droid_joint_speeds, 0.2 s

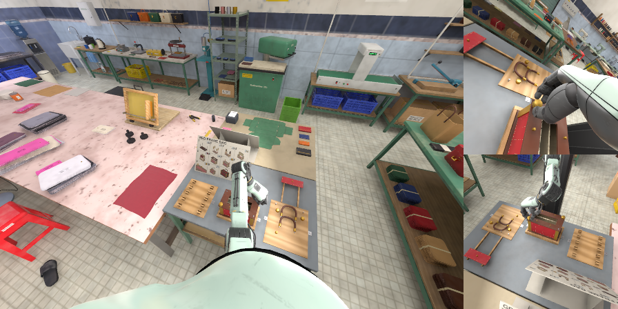R joints -21 23 74 -35 -113 110, 586 66 160, 0 -1 -100, -15 -99 0, 18, tips 19 37 149, 31 74 150, 8 74 149, -13 51 68. Torso joints 837. Base. Head 23 46. Camera 104 32 1011, 64 27 -72, 39 -92 0

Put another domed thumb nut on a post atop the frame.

[-0.06, -0.32, 0.49, -0.19, 0.40, -0.90, 0.84, 0.000, -0.005, -0.003, 0.000, 0.009, 0.001, 0.000, 0.011, 0.001, 0.000, 0.000, 0.000, 0.000, 0.000, 0.000, 0.00, 0.00, 0.00]
